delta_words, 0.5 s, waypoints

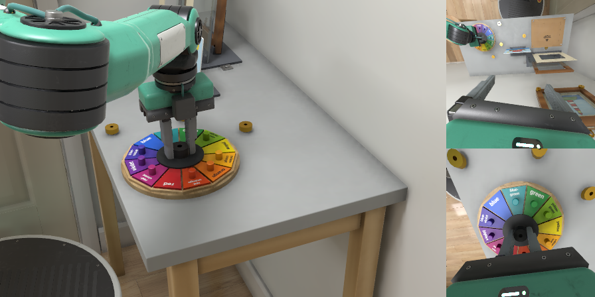R -85 551 866, -1 100 0, 92 1 38, 27. L -59 75 1182, 0 100 0, -13 0 99, 110. Camera 1383, -1 54 84, 100 2 0

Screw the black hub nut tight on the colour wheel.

R down 7 tipnear 1 cw 61 close 26 L right 1 tipaway 0
